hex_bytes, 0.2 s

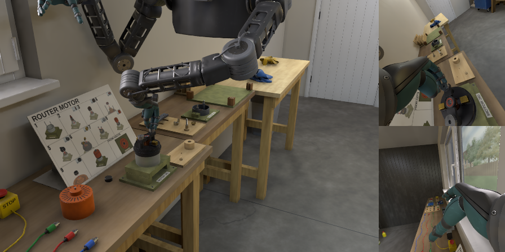R -406 123 1183, 22 62 -75, -74 -39 -54, 96, tips 15 -12 123, 21 106 124, 4 106 125, -13 107 122. L -143 526 1192, -1 100 1, -31 0 -95, 0, tips 3 -49 117, 24 -57 124, 6 -53 122, -10 -43 56. Base. Camera 1548, 0 40 92, 100 1 0

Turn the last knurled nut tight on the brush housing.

8008008008008008000008008008008008008008008008008008008007FF8037FB7FC7FF817FFF8617E68017FF82F7F47F88367F0800800800800800800
